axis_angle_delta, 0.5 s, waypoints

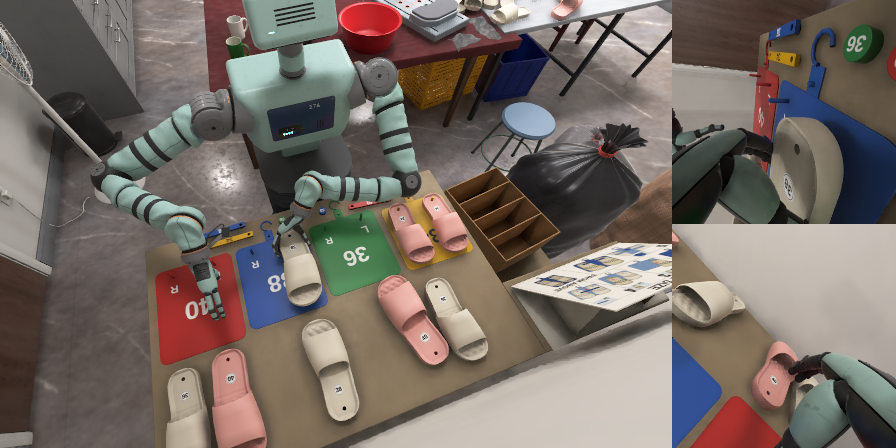R 477 -342 926, 20 -1 -98, 98 -1 20, 81, tips 12 -18 99, 18 97 100, 3 98 101. L 364 -128 845, 60 1 -80, -2 100 0, 80, tips 13 9 103, 18 -83 105, 4 -84 106. Base. Camera 804 -139 1715, -48 16 -86, 32 95 0

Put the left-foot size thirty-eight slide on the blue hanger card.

right position: -0.1 0.0 0.0; thumb: 0.0 0.0 0.0; index: 0.0 0.0 0.0; middle: 0.0 0.0 0.0
left position: -0.1 0.0 -3.8; rotation: -0.16 -0.94 -0.32 0.1; gripper: 6.5; thumb: 0.1 -4.5 -0.1; index: -0.1 3.4 -0.2; middle: 0.0 1.6 0.0
base: 0.0 0.0 0.0
